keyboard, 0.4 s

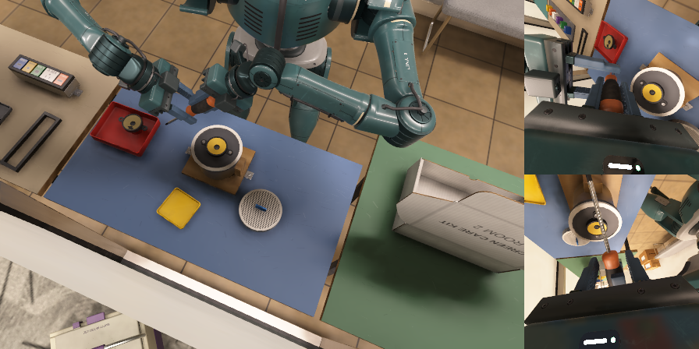R -128 674 443, 65 76 -5, 9 -1 100, 48. L -108 657 447, -70 71 7, 71 70 -7, 29. Base. Camera 903, 5 92 38, 100 -5 0

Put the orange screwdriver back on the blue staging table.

R> x43 L> x29
